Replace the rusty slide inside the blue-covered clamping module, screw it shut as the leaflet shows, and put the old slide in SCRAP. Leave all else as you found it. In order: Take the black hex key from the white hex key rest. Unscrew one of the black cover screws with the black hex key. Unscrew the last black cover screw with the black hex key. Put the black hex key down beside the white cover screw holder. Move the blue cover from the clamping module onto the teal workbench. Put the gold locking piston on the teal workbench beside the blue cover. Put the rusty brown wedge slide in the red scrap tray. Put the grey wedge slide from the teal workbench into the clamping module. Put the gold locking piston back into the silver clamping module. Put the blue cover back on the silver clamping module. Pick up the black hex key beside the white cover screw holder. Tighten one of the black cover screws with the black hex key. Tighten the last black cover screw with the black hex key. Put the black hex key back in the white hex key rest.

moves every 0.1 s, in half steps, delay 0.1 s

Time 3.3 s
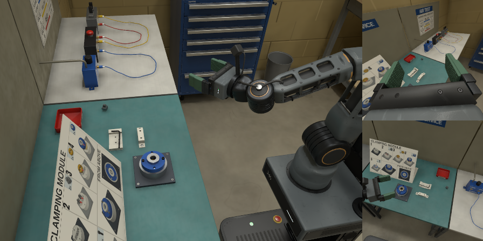C543 R521627442425506566566496575094e639600421

hold
B500500498
B501500492
B503500483
B504500474
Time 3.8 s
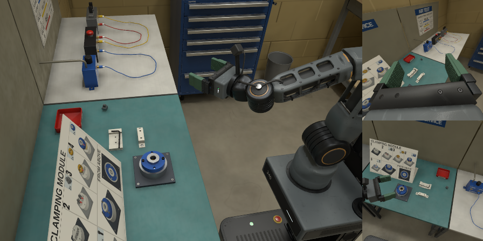C543 R521627443426506567567496574094e639600421

B505500466
R500500502 B506500459
R500500502 B507500452
B508500445
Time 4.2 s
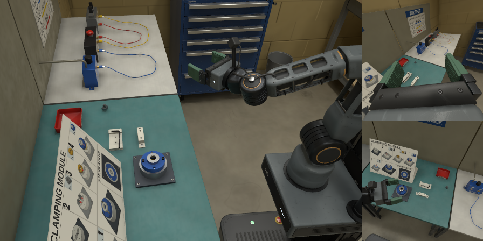C543 R522627455433506574574496567094e636600420

B508499439
R500500502 B509499434
B510499429
B511499426
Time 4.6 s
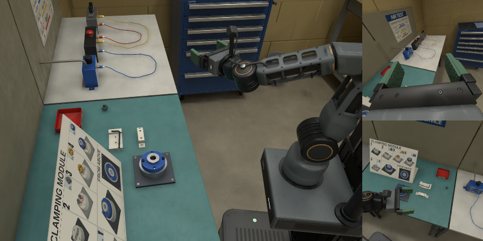C543 R527627477448506585585496552094e633600420

B512499421
B512499418
B512499417
B512499415
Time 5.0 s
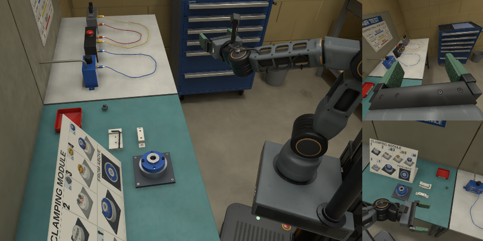C543 R538627501470506595595496531094e628600422

B512499416
B513499416
B512499419
B512499420
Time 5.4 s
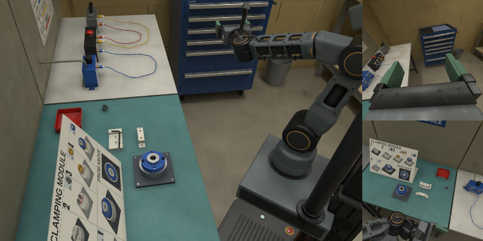C543 R555627524494506600600496506094e623600424

B511499423
B511499427
B510499433
B509499437
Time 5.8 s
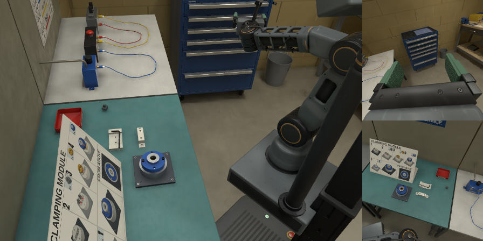C543 R575627540517506598599496484094e619600427

B508499444
B507499451
B506499458
B505499464
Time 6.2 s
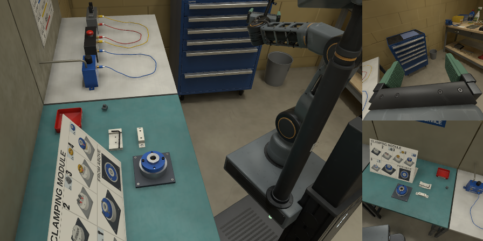C543 R592627548532506594595496468094e617600430

R498500498 B504499472
B503500481
B501500490
B501500497
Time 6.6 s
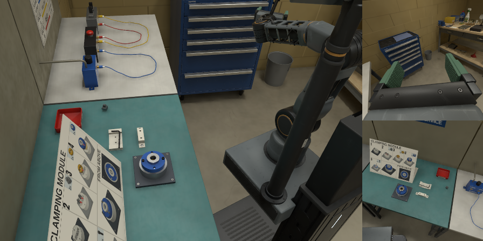C543 R600627551539506592592496461094e616600432

R500500500 B501500506
B503500516
B505500527
R498498500 B507500535
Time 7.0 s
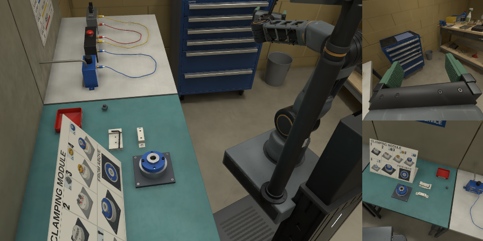C543 R596627551537506593593496463094e616600433

B508500544
R498500500 B510500552
B511500559
B513500566
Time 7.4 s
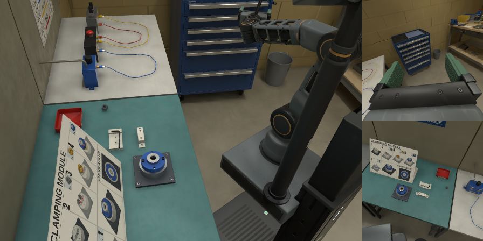C543 R578627550524506597597496476094e614600436

B514501572
B515501577
B515501581
B516501583
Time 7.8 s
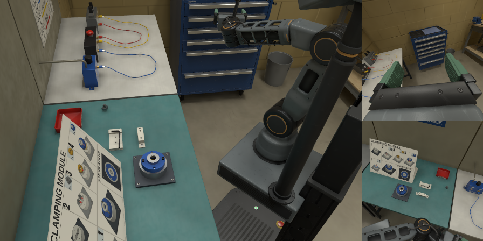C543 R551627544504506600600496497094e609600440

R500500498 B517501586
B517501586
B517501587
B516501584
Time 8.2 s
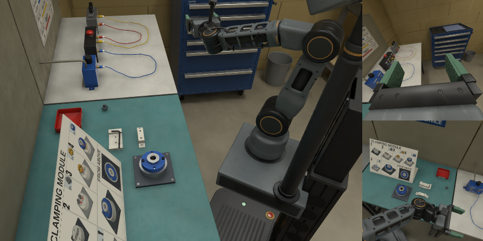C543 R521627530479506598598496521094e604600443

B516501582
B515501577
B514501572
B513501566
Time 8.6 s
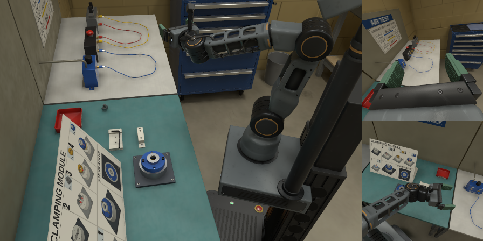C543 R497627511457506590590496543094e598600445

B511501559
B510501552
B509501543
R500500502 B507501534
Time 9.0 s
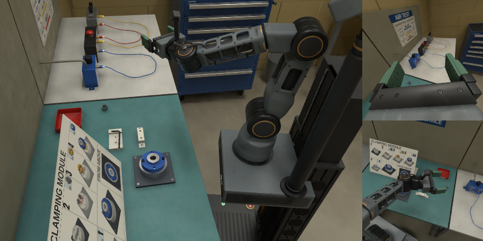C543 R483627493443506582582496558094e593600446

B505500524
R502498502 B503500515
hold
R500500502
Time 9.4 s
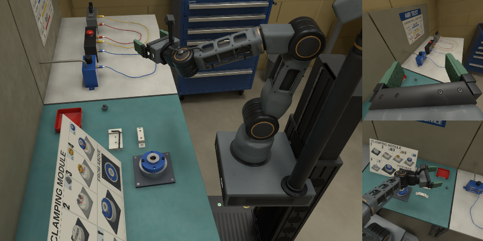C543 R478627486437506578578496563094e591600445

hold
hold
hold
R490526493461504515460 B500500500
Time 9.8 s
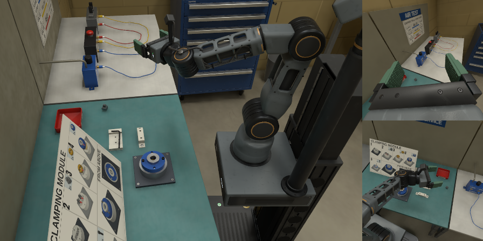C543 R478627487438506578578496563094e591600445

R479554487422508533460
R473566482405514538460
R475568482405520536500
R475568482407528534460
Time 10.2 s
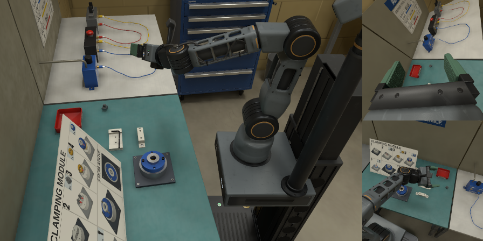C543 R474638484439534571577544546085e587600446

R475568480408534528460
R475568480410540524500
R477568480410546522500
R477570478413552516500
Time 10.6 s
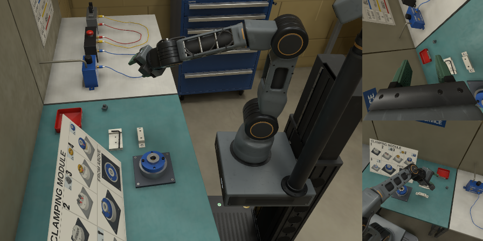C543 R469652480445565553568571484054e579599446

R478568476415556510500
R478568476418562504500
R477566478420566500500
R478566476422568495500
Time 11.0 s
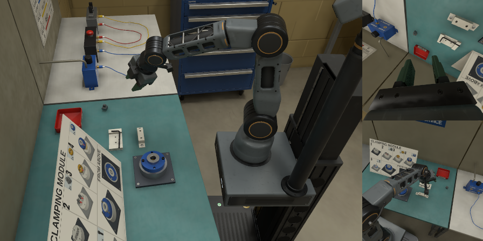C543 R464667475457586526541544420041e567600448

R480564477427570487500
R480562477429572479500
R478562476432574475500
R478564476436574468500
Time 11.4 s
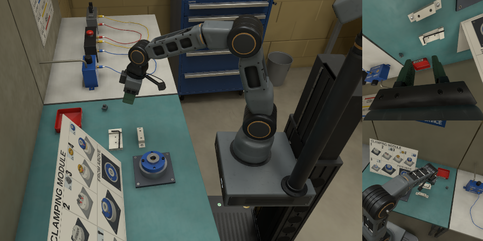C543 R459680470473596494493492401041e551604452

R480564477440574462500
R480562477445572454500
R480560477447572448500
R477560478452570443500
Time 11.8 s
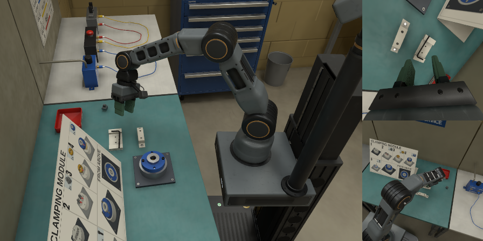C543 R454694465490592462437465431041e534613459

R477558478454566439500
R481550483464552443500
R487542487471540452500
R491530489480528465500
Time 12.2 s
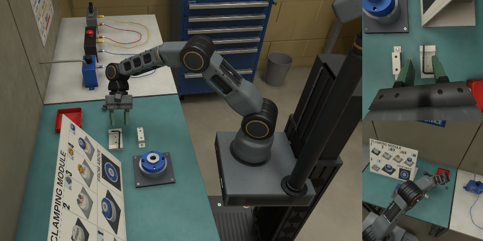C543 R450705461505577437404486475041e520628466

R494520494488518477500
R496510496495508488500
R498506498498504494500
hold
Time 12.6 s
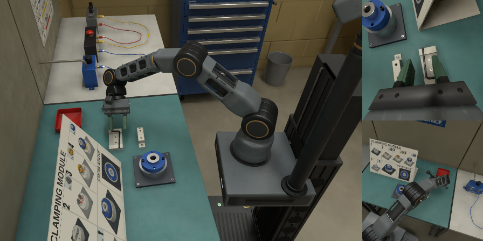C543 R449709460509571430401500487041e515636469

hold
hold
R503520492500500502475
R503540484
R503542486
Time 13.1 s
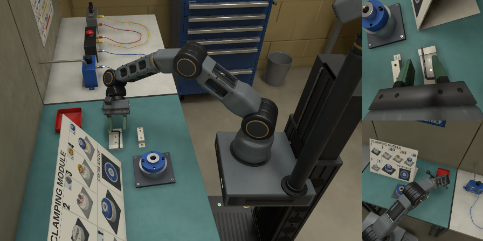C543 R449711459508571430401499488041e514636469

R500532496
R500520502
R500512502
R500504500
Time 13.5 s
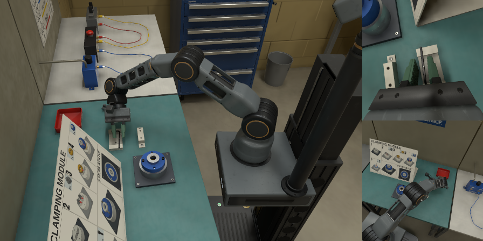C543 R449718458508571430401499488019e512639469

hold
R500500500500500500484
hold
hold
hold
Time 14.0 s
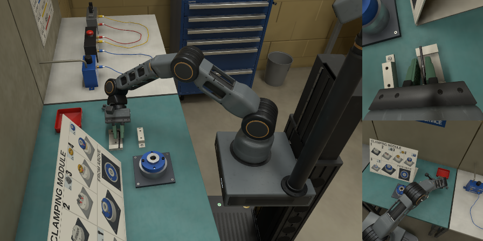C543 R449719458508571430401499488011e512639469

hold
hold
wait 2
R500480500
R504462496504498504500
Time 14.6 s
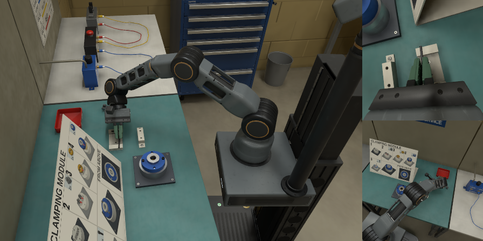C543 R449719458508571430401499488005e512639469

R520454477520488527500
R535456454536478553500
R544456443548470563500
R546460443552468562500
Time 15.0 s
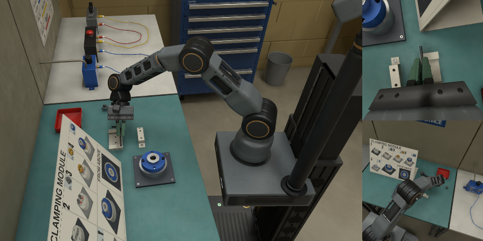C543 R452710453498580440404482479005e521625462

R544464445554466556500
R544464447557466552500
R537468452553470544500
R533474460548474535500
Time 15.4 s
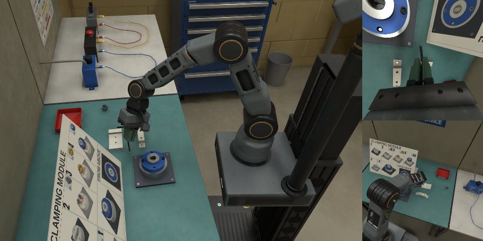C543 R462702441471592472427460445005e544606449

R528478466544478529500
R524480470539482523500
R522484471533484518500
R518486475531486516500
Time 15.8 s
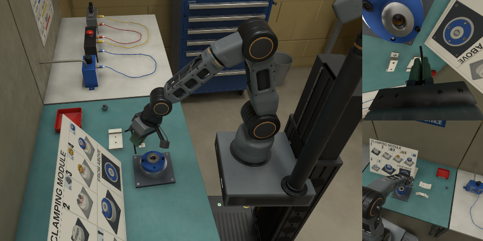C543 R469697433453588496447468422005e558601443

R518486477531486516500
R522486475535486516500
R524488472541484517500
R520490471539486517500
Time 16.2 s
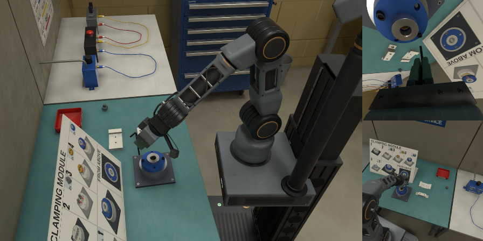C543 R473694427442581511459482410005e564600442

R513496479529490514500
R507502488517494509500
R504506496
R502504498502500500500
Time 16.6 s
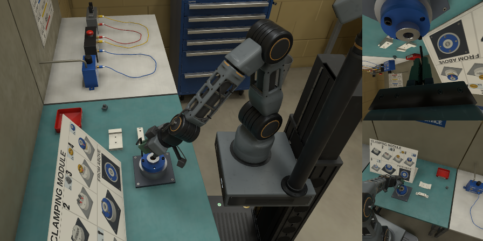C543 R477693422433571523467499406005e565600439

R500502500
hold
hold
R502510498
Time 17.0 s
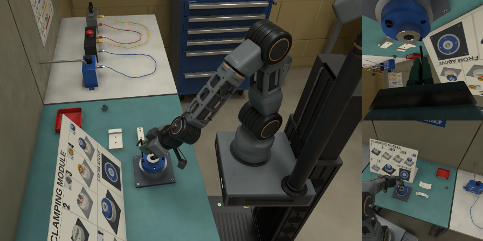C543 R477694422433571523467500406005e564601439

R502518496500500502500
R502518498
R502512500
R502508500
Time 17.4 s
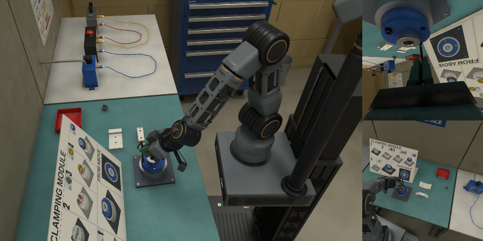C543 R477697422433570523467500406005e562601438

R500508500
hold
hold
hold
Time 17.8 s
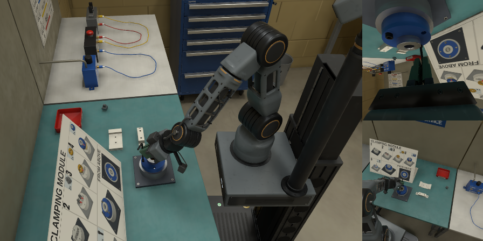C543 R477698422432570523467500406005e561601437

R500502500500500500523
hold
hold
hold
hold
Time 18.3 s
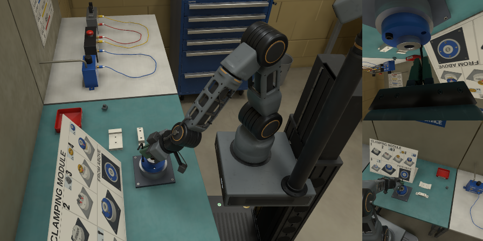C543 R477699422432570523467499406010e561601437

hold
hold
hold
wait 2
R518494495
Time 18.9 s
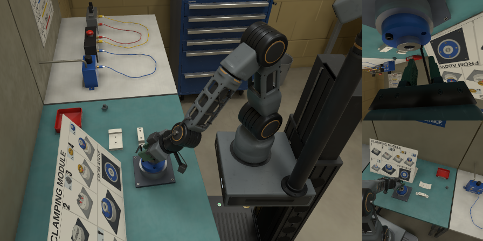C543 R477699422432570523467500406028e561601437

R533480488498500500506
R525438492494506498500
R504402498486516495500
R492396501469536488500
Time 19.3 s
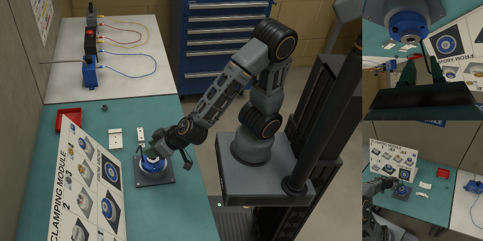C543 R482690420434571523464497407034e568600441

R488414499455554481500
R484444497449566476500
R484474499451572477500
R484498499458576475500
